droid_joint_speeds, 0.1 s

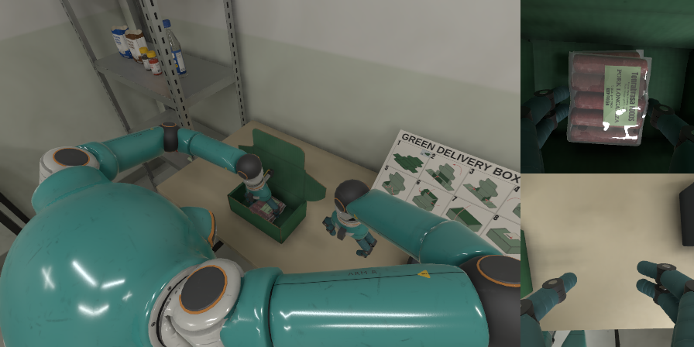R joints 104 84 -105 125 -101 58 -22, 422 -280 905, 21 0 -98, -2 -100 -1, 68, tips 0 -44 144, 12 41 143, -12 41 143. L joints 76 33 -71 105 -122 88 -5, 432 20 822, 20 0 -98, -2 -100 0, 85, tips 0 52 146, 12 -50 147, -12 -51 147. Torso joints 469. Base. Camera -14 -390 1573, 53 49 -70, 63 -78 -7

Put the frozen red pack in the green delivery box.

[-0.01, 0.04, 0.00, -0.01, 0.01, -0.01, -0.05, 0.56, 0.000, 0.023, -0.024, 0.000, 0.000, 0.000, 0.000, 0.000, 0.000, 0.26, 0.19, 0.28, 0.33, 0.40, 0.33, 0.09, 0.22, 0.000, 0.047, 0.000, 0.000, -0.055, -0.002, 0.000, -0.036, -0.001, 0.001, 0.000, 0.000, 0.00]
